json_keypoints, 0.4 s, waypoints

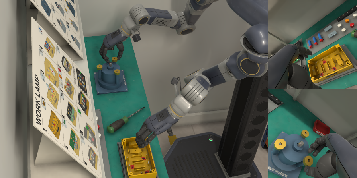R 453 -260 880, 0 0 -100, 99 -11 0, 32, tips 13 23 125, 24 69 125, 6 70 126, -10 41 66, -21 39 60. L 425 247 940, 0 0 -100, -100 0 0, 96, tips 15 12 123, 21 -106 124, 4 -106 125, -13 -107 122, -28 -104 102. Base. Camera 794 1168 2146, -21 -68 -70, -96 27 3
{"right": {"points": [453.2, -261.0, 1000.0, 427.5, -257.5, 880.0, 478.8, -263.4, 880.0], "thumb": [13.4, 23.2, 124.9], "index": [23.9, 69.3, 125.1], "middle": [5.8, 70.3, 125.5], "ring": [-9.6, 40.6, 65.7], "little": [-21.3, 38.9, 59.6]}, "left": {"points": [424.9, 247.1, 1059.7, 366.9, 246.9, 939.7, 482.9, 246.9, 939.7], "thumb": [15.1, 12.0, 123.1], "index": [21.1, -105.7, 124.2], "middle": [4.0, -106.2, 125.3], "ring": [-12.5, -106.9, 121.5], "little": [-28.1, -104.4, 102.2]}, "base": [0.0, 0.0, 0.000]}

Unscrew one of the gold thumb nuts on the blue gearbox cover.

{"right": {"points": [454.0, -259.3, 999.7, 438.6, -239.0, 879.8, 469.0, -278.9, 879.6], "thumb": [16.3, 25.0, 123.9], "index": [24.1, 69.0, 125.5], "middle": [6.6, 69.4, 125.4], "ring": [-9.7, 40.8, 65.2], "little": [-21.5, 38.7, 59.3]}, "left": {"points": [425.8, 247.3, 1059.0, 367.7, 247.1, 939.1, 483.7, 247.1, 939.0]}, "base": [0.1, 0.0, 0.000]}
